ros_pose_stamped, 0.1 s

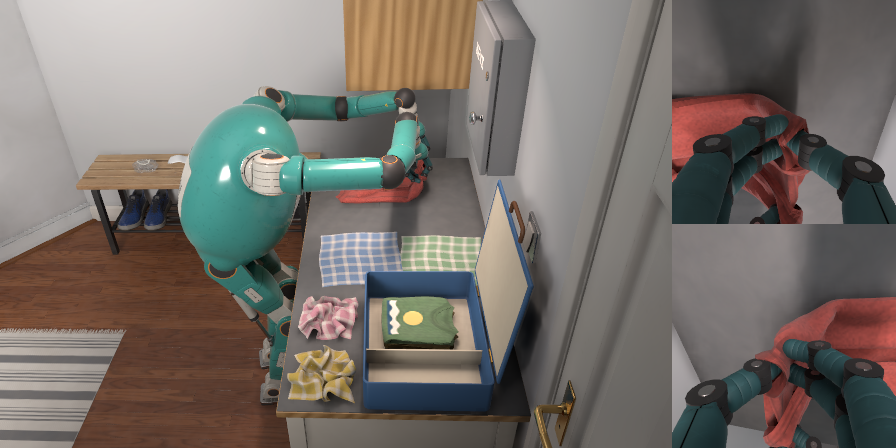R 566 40 90, 25 12 -96, -95 19 -23, 0, tips 0 -7 145, 12 7 145, -12 6 147. L 586 153 93, 21 -11 -97, 96 -19 23, 0, tips 0 9 146, 12 -5 147, -12 -7 147. Base. Camera 115 -1661 1187, 7 80 -59, 99 -12 -4
right_pose: {position: {x: 0.5663, y: 0.0401, z: 0.0901}, orientation: {x: -0.635, y: 0.760, z: -0.034, w: 0.137}}
right_gripper: {position: 0.0000}
right_thumb: {thumb_x: 0.0000, thumb_y: -0.0073, thumb_z: 0.1455}
right_index: {index_x: 0.0115, index_y: 0.0072, index_z: 0.1448}
right_middle: {middle_x: -0.0115, middle_y: 0.0060, middle_z: 0.1467}
left_pose: {position: {x: 0.5863, y: 0.1529, z: 0.0933}, orientation: {x: 0.768, y: 0.629, z: 0.045, w: 0.111}}
left_gripper: {position: 0.0000}
left_thumb: {thumb_x: 0.0000, thumb_y: 0.0091, thumb_z: 0.1459}
left_index: {index_x: 0.0115, index_y: -0.0046, index_z: 0.1466}
left_middle: {middle_x: -0.0115, middle_y: -0.0069, middle_z: 0.1471}
base: {forward: 0.0000, left: 0.0000, turn_left: 0.000}

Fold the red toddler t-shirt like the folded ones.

right_pose: {position: {x: 0.5477, y: 0.0420, z: 0.1012}, orientation: {x: -0.631, y: 0.759, z: -0.054, w: 0.154}}
right_thumb: {thumb_x: 0.0000, thumb_y: 0.0259, thumb_z: 0.1223}
right_index: {index_x: 0.0115, index_y: -0.0157, index_z: 0.1321}
right_middle: {middle_x: -0.0115, middle_y: -0.0205, middle_z: 0.1305}
left_pose: {position: {x: 0.5674, y: 0.1556, z: 0.1035}, orientation: {x: 0.766, y: 0.626, z: 0.061, w: 0.134}}
left_thumb: {thumb_x: 0.0000, thumb_y: -0.0141, thumb_z: 0.1326}
left_index: {index_x: 0.0115, index_y: 0.0130, index_z: 0.1376}
left_middle: {middle_x: -0.0115, middle_y: 0.0117, middle_z: 0.1377}
